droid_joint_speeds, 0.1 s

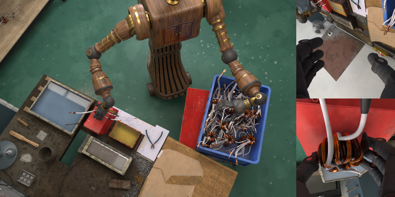R joints -12 60 96 32 -92 41, 372 -649 140, -12 -46 -88, 84 -52 15, 72, tips 0 -52 145, 23 36 147, 0 38 147, -23 32 147. L joints 51 6 56 -109 102 52, 695 90 365, -3 -90 -43, 79 24 -57, 78, tips 0 49 145, 23 -47 147, 0 -47 146, -23 -47 147. Torso joints 804. Camera 1034 -360 1891, -35 4 -94, 29 95 -7

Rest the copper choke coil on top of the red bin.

[-0.06, -0.03, 0.02, -0.10, 0.07, 0.09, 0.55, 0.000, 0.000, 0.000, 0.000, 0.000, 0.000, 0.000, 0.000, 0.000, 0.000, 0.000, 0.000, 0.00, 0.00, 0.00, 0.00, 0.00, 0.00, 0.38, 0.000, 0.000, 0.000, 0.000, 0.000, 0.000, 0.000, 0.000, 0.000, 0.000, 0.000, 0.000, 0.000]
